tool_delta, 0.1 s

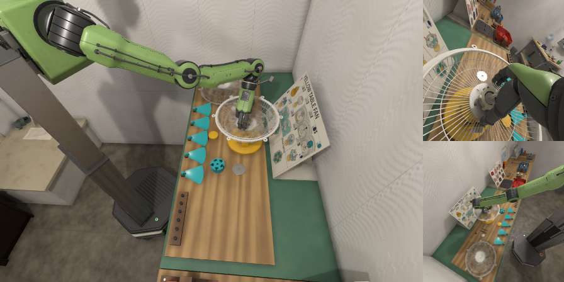R 106 715 665, 1 100 2, -41 2 -91, 86, tips 15 -4 124, 24 97 126, 6 97 125, -10 40 65. Base. Camera 887, -5 79 61, 100 7 0

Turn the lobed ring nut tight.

R497506487497492502499t500500500i499500500m500500500r500500501 B500500500
